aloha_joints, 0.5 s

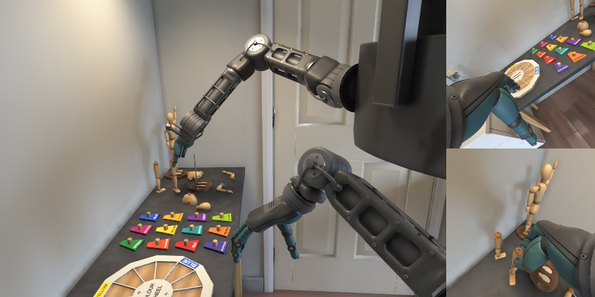R joints -38 121 -4 95 -119 50 -32, 501 -653 142, 36 -4 -93, -12 -99 0, 6, tips 15 32 124, 15 63 125, 6 44 68, -10 40 60. L joints 40 32 -66 131 23 -87 53, 389 0 136, 0 -3 -100, -90 43 -1, 96, tips 15 12 123, 21 -106 124, 4 -106 125, -13 -107 122. Torso joints 448. Camera 607 481 524, -26 -92 -28, -96 28 -5
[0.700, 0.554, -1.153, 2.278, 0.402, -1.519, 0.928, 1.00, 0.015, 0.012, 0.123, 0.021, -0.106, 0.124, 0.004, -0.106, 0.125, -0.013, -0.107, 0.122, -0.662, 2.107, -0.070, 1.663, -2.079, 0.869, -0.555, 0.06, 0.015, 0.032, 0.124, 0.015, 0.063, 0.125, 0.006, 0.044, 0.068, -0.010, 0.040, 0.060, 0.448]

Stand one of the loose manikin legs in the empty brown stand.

[0.700, 0.554, -1.153, 2.278, 0.402, -1.519, 0.928, 1.00, 0.015, 0.012, 0.123, 0.021, -0.106, 0.124, 0.004, -0.106, 0.125, -0.013, -0.107, 0.122, -0.633, 2.107, -0.087, 1.673, -2.068, 0.872, -0.574, 0.00, 0.016, 0.043, 0.121, 0.017, 0.053, 0.122, 0.006, 0.044, 0.064, -0.010, 0.042, 0.057, 0.448]
